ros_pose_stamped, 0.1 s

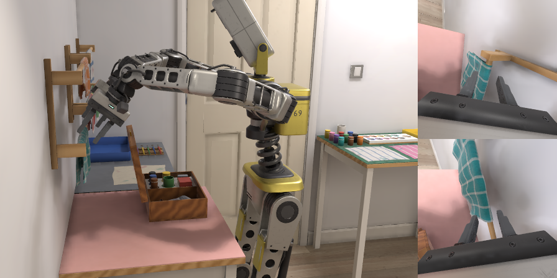R 619 41 397, 61 18 -77, 79 -1 62, 42. L 623 233 395, 61 -4 -79, 79 -1 61, 42. Base. Camera 572 1535 716, -22 -94 -25, -98 22 2
right_pose: {position: {x: 0.6186, y: 0.0407, z: 0.3967}, orientation: {x: 0.649, y: 0.683, z: 0.292, w: 0.167}}
right_gripper: {position: 0.0419}
left_pose: {position: {x: 0.6233, y: 0.2330, z: 0.3949}, orientation: {x: 0.677, y: 0.661, z: 0.216, w: 0.243}}
left_gripper: {position: 0.0419}
base: {forward: 0.0000, left: 0.0000, turn_left: 0.000}

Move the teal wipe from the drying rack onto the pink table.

right_pose: {position: {x: 0.6210, y: 0.0408, z: 0.3948}, orientation: {x: 0.651, y: 0.685, z: 0.286, w: 0.160}}
left_pose: {position: {x: 0.6249, y: 0.2325, z: 0.3930}, orientation: {x: 0.680, y: 0.663, z: 0.211, w: 0.233}}
base: {forward: -0.0002, left: -0.0001, turn_left: 0.000}
